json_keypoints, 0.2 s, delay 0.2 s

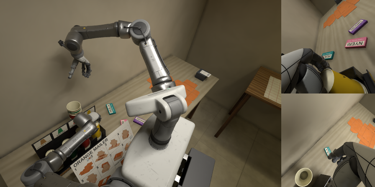R 669 -235 502, 9 42 -90, -5 -90 -43, 104, tips 9 -10 133, 25 112 135, 6 112 136, -11 113 132. L 532 -196 153, 15 -4 -99, -7 100 -5, 56, tips 12 -13 134, 26 -84 136, 7 -86 135, -11 -45 62. Base. Camera 17 325 1164, 28 -67 -69, -87 -48 12
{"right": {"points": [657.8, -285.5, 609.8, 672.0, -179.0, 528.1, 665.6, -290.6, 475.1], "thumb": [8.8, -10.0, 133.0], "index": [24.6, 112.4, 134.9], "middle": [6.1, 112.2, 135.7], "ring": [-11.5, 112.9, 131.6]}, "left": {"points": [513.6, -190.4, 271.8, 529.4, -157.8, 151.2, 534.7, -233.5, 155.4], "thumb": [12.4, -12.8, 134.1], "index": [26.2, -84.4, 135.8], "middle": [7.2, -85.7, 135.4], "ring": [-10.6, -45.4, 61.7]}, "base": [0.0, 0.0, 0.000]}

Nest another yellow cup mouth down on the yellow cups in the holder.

{"right": {"points": [657.8, -285.6, 609.8, 672.1, -179.1, 528.1, 665.7, -290.7, 475.1], "thumb": [8.7, -10.0, 132.9], "index": [25.1, 112.0, 135.2], "middle": [6.0, 112.2, 135.7], "ring": [-11.5, 113.0, 131.6]}, "left": {"points": [513.9, -190.4, 270.6, 530.2, -164.5, 150.4, 534.6, -226.9, 153.9], "thumb": [12.4, -14.3, 134.1], "index": [26.1, -83.6, 136.3], "middle": [7.1, -85.3, 135.5], "ring": [-10.5, -44.6, 62.3]}, "base": [0.1, 0.1, 0.000]}
